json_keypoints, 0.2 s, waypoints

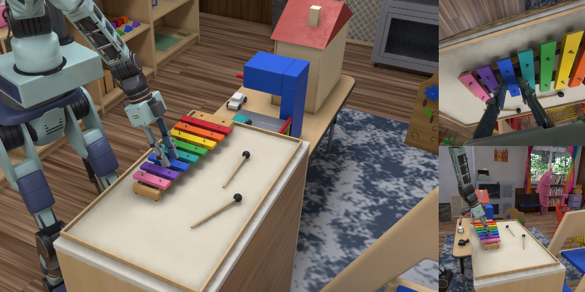R 442 119 66, 39 11 -91, -28 96 -1, 32. Camera 1306 -585 888, -56 59 -58, 73 69 0
{"arm": {"points": [394.6, 106.5, 175.3, 449.0, 94.2, 65.9, 434.7, 144.1, 65.5]}}

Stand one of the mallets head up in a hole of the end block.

{"arm": {"points": [395.6, 106.9, 189.3, 449.8, 94.1, 79.9, 436.0, 144.1, 79.4]}}
